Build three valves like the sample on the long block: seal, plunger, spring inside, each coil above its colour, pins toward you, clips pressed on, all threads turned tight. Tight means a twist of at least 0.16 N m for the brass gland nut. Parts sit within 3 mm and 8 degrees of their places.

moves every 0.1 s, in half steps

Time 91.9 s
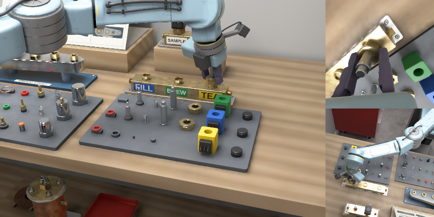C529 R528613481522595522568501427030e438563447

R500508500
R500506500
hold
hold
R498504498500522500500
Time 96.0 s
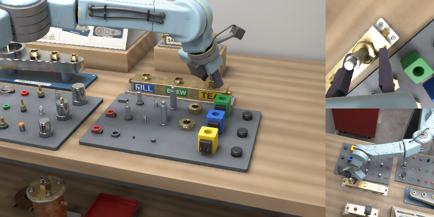C529 R528613479536588530562501422039e429560455

R529502533
R500502524
R468500503
R452498473e443478545
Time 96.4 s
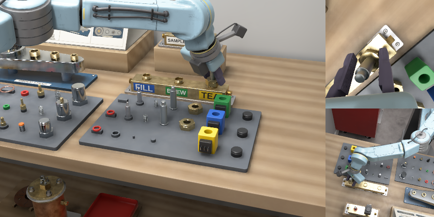C529 R528614481537588529561500421038e430561454

R467498467e465484527
R498500478
R530500499
R546500525
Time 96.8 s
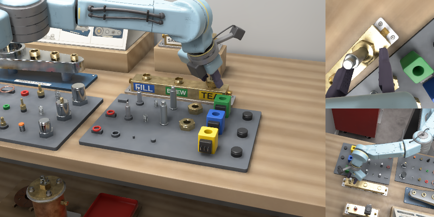C529 R529613480536588530562501422039e428560456

R531502533
R502502524
R469500505
R452500477
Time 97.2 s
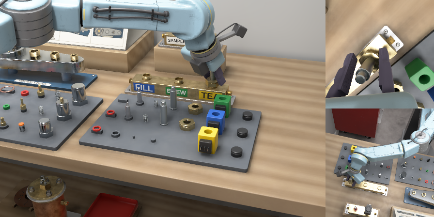C529 R528614481537588529561500421038e430562454

R465500466
R494500475
R528500497
R548500523
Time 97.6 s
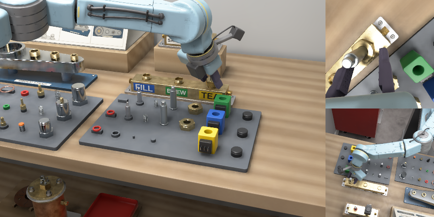C529 R528614479536588530562501422039e428559456

R533500533
R506502525
R473500505e469498527
R454500479
